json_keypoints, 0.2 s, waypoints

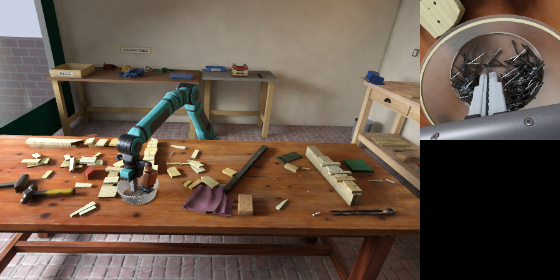R 898 -341 807, 0 0 -100, -94 35 0, 1. Base. Camera 1886 -17 1543, -90 1 -44, 0 100 4
{"arm": {"points": [898.3, -340.3, 926.8, 907.9, -344.3, 806.8, 888.3, -337.0, 806.8]}, "base": [0.0, 0.0, 0.000]}

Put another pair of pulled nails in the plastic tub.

{"arm": {"points": [898.6, -340.2, 924.5, 908.7, -344.3, 804.4, 887.5, -336.7, 804.5]}, "base": [0.1, -0.4, 0.000]}
